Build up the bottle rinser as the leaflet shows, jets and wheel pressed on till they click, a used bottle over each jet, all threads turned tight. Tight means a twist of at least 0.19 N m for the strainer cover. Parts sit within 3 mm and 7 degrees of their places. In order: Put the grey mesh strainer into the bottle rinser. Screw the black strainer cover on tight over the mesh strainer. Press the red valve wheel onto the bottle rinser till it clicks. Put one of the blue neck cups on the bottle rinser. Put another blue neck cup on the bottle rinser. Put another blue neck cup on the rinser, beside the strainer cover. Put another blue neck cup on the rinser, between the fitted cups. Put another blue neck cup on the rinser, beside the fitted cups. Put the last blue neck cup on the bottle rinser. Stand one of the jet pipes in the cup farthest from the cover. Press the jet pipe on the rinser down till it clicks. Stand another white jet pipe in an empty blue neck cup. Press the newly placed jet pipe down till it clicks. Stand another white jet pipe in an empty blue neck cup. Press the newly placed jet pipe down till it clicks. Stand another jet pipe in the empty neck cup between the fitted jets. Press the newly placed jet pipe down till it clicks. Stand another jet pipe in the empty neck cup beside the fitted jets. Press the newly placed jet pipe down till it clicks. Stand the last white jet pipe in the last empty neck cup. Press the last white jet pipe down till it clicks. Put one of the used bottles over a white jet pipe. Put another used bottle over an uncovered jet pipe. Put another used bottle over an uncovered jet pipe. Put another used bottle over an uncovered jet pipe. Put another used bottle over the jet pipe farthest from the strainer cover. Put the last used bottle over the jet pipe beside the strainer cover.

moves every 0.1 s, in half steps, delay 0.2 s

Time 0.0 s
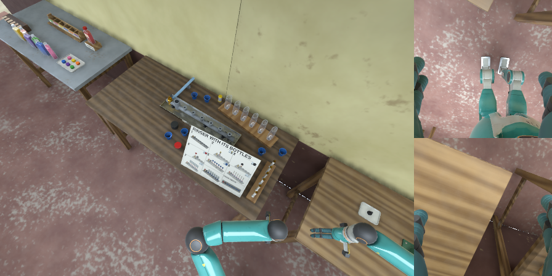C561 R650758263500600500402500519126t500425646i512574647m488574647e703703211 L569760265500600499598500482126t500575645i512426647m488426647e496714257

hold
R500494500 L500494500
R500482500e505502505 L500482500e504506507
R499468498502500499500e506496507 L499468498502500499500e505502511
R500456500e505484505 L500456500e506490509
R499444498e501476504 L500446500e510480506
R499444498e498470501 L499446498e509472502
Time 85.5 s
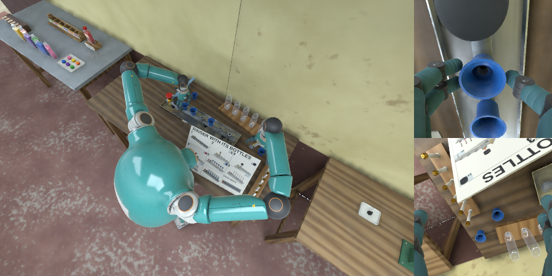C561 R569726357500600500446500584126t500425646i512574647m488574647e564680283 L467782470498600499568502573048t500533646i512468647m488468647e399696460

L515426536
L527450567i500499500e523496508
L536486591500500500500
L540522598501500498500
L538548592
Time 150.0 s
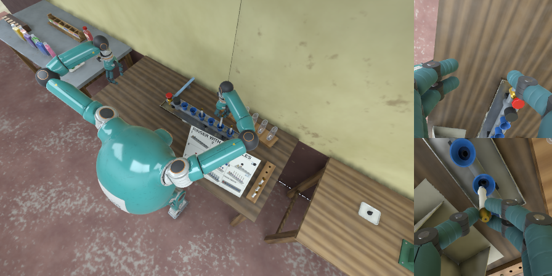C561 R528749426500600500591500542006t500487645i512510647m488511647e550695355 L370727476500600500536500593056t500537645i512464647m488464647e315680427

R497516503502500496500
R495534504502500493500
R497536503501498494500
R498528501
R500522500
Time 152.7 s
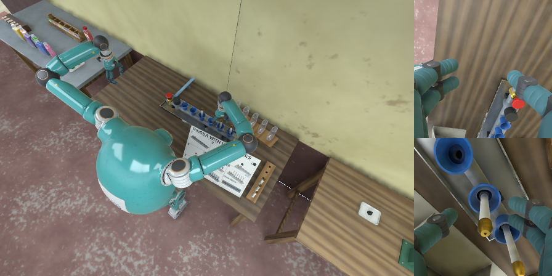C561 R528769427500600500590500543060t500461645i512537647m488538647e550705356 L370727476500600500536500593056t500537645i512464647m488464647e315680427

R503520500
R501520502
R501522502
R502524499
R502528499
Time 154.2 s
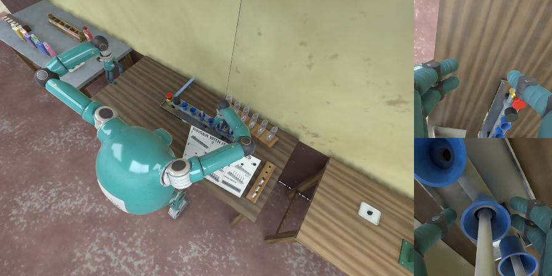C561 R528784427500600501590499543061t500460645i512538646m488538647e550712356 L369727476500600500536500593056t500537645i512464647m488464647e315680427

R501462502
R500454503
R498464501
R500482500
hold
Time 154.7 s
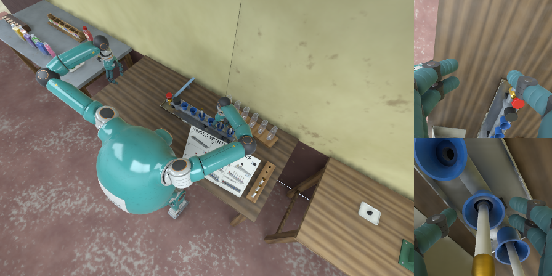C561 R528777427500600500590500543061t500460645i512538646m488538647e551709356 L370727476500600500536500593056t500537645i512464647m488464647e315680427

hold
hold
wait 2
R500516500
R500528500
R500538500
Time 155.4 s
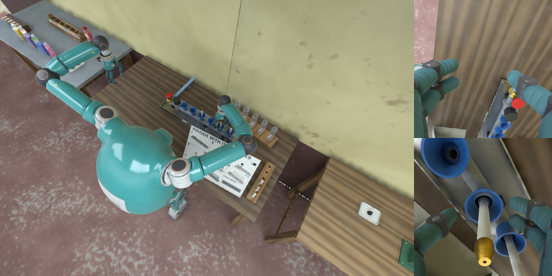C561 R528775427500600500590500543061t500460645i512538646m488538647e550709356 L370727476500600500536500593056t500537645i512464647m488464647e315680427

R500538500
R500536497
R500530497
R499530496
R499538493e500512503
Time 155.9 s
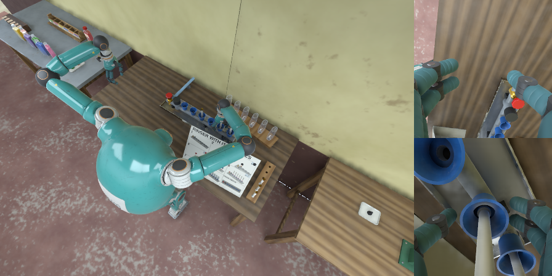C561 R528783427500600501590500543061t500460645i512538646m488538647e550713356 L370727476500600500536500593056t500537645i512464647m488464647e315680427

R501540492
R501536492
R501524492
R502508493
R502486496
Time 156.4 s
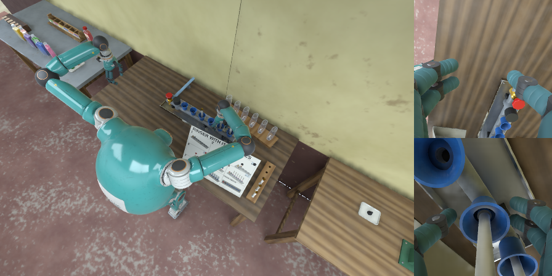C561 R528784427500600501590500543061t500460645i512538646m488538647e550712356 L369727476500600500536500593056t500537645i512464647m488464647e315680427

R502462499
R501452502
R500460503
R500480503
hold
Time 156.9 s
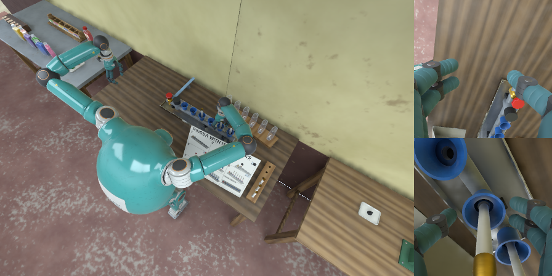C561 R528777426500600500590500543061t500460645i512538646m488538647e551708356 L370727476500600500536500593056t500537645i512464647m488464647e315680426

hold
hold
hold
hold
hold
hold
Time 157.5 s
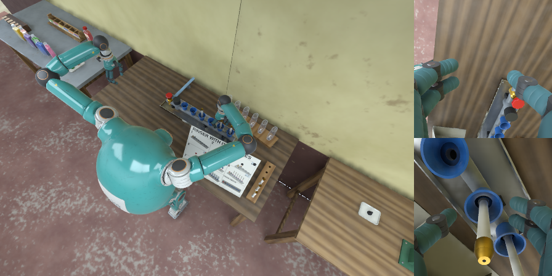C561 R528775427500600500590500543061t500460645i512538646m488538647e551708356 L370727476500600500536500593056t500537645i512464647m488464647e315680427

hold
R499482498
R499456498
R505426496
R510410490500502500500t500504500i500496500m500496500
R524412465500504500500t500512500i500488500m500488500
R541428439498508501500t500512500i500488500m500488500
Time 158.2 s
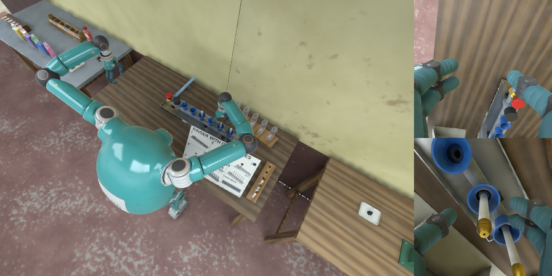C561 R529764426500600500590500543061t500461645i512538646m488538647e551701354 L370727476500600500536500593056t500537645i512464647m488464647e315680427

R554446420498510501500t500512500i500488500m500488500
R559458411498510501500t500505500i500496500m500496500e518470408
R561464410499510498500t500504499i500497499m500496499
R559464411499510498500t500503500i500497500m500496500
R559464411498510501500t500505500i500495500m500495500
